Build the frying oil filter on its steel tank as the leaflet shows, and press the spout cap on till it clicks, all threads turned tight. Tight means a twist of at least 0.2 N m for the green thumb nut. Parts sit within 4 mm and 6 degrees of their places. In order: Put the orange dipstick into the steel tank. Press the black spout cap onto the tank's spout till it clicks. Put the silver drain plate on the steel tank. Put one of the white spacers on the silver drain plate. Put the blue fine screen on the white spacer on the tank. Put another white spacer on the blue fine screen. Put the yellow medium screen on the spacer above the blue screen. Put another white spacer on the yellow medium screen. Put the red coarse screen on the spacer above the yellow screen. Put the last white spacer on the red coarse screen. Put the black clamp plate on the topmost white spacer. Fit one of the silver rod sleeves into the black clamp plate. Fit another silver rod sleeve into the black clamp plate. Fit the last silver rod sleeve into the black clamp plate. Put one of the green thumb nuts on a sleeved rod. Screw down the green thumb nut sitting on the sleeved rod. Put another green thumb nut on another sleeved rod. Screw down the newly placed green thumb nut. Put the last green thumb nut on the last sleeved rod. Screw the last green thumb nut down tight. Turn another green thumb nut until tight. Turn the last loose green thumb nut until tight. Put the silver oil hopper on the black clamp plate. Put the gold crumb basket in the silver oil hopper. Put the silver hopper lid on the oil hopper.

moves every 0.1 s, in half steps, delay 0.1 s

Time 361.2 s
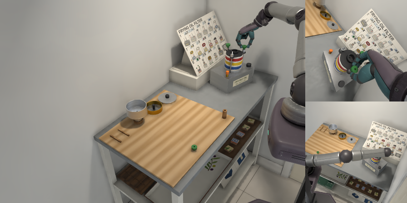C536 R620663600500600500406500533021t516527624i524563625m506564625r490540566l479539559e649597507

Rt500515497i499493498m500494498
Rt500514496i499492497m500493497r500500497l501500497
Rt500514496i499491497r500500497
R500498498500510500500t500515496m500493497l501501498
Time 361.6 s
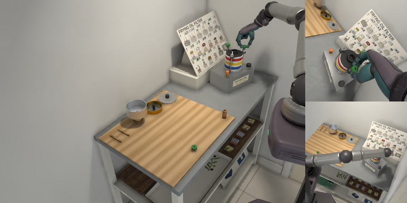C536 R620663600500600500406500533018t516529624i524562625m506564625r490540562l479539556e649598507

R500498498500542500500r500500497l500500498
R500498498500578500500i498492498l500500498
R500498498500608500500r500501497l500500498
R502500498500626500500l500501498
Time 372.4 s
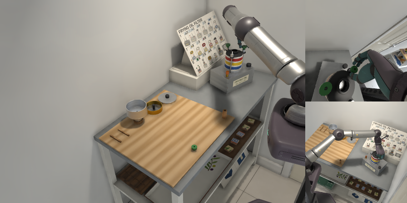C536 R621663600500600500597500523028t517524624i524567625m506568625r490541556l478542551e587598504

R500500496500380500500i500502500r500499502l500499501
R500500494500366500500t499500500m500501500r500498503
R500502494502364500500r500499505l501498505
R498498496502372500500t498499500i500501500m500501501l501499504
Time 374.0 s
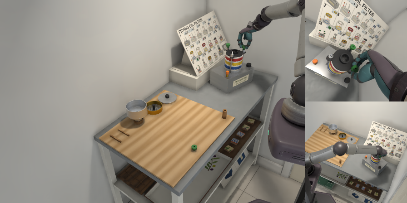C536 R620664600501600499454501589019t515530624i524563625m506565625r490540565l479539559e644578497

R504498498502614500500t501511497i499496498r500500497
R504496498502612500500t501512497i499494498m500491497r500500497l500500497
R504496498502614498500t501513496m500490497r500500497
R504496498500622498500t501514496i499493498r500500497l500500498
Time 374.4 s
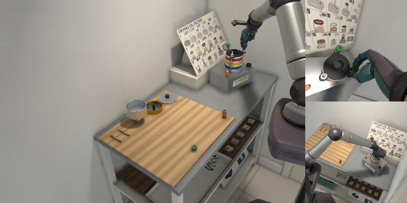C536 R620664600499600499519501598018t516531624i524563625m506565625r490540561l479539555e616571494

R504494498500630496500r500501497l500501498
R504494498500636496500e390616533
R502494496500634494500
R502494496502616496500t499515495i499494498r500501498l500501499
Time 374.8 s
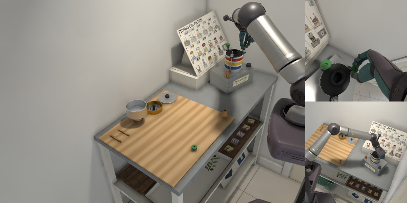C536 R620664600499600499587502549018t517530624i524563625m507563625r490541558l479540553e586589499

R502494496500596496500
R502496496500582498500
R504496494500566500500t500509498i499497499m499495498
R504496494500542500500t501501500i499500500m500499500r500500501
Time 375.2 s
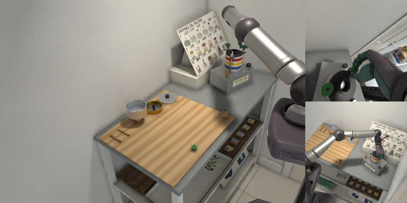C536 R620664601500600500600500503018t516530624i524562624m507564626r490542556l478541552e589603507

Rt501498500i500502500m500502500
Rt501497500i500505500m500504500
Rt500497499i501505500m500505499
R500498496i500503500
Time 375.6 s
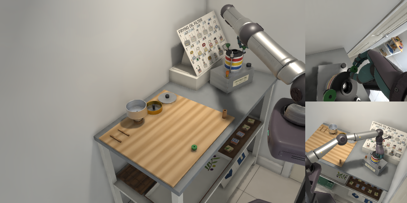C536 R621663600501600500599499490025t517526624i524566624m506566626r491541557l478541552e596610511

Rt500499500m500503500r500499501l500499501
Rt499499500i500501500r500500503l501498503
R500498496500498502500i500502501r500499504l500499505
R502498498500480502500t499500500
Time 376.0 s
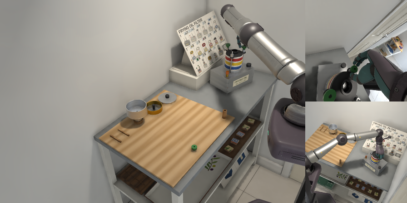C536 R621664600500600500600500490030t516524624i524568625m506570625r491541560l479539555e596610511

R502498498500456500500l500499503
R500498496500438500500r500500502l500500502
R500498494500426500500
R502498496500406500500r499500502l501500502
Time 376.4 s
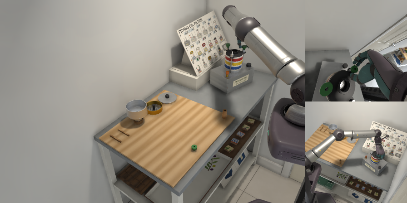C536 R620664600499600500598501521031t515524624i524570625m506570625r491540563l478539558e588598504

R502498496502384500500r499500502
R502498496502368500500r500500502
R500498494502362500500r500500502
R500498494502370500500
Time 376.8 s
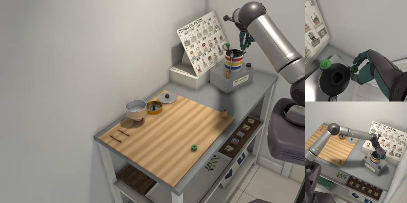C536 R621664600499600498567502574031t515524624i524570625m506570625r490540565l479539560e589584497

R500496496504380500500
R498494498504388500500
R498492500504388502500
R500490500502388502500t500504500i500495500m500495500
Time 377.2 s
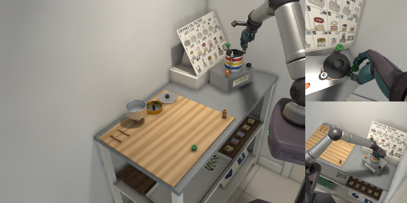C536 R620665600501600498494502600031t515524624i524570625m506570625r490540566l479539560e623571495

R502488500502380504500
R504488500502376504500i500494500m500495500
R506490500504406506500t499503501i500495500m500500499
R508492499502454506500m500501500
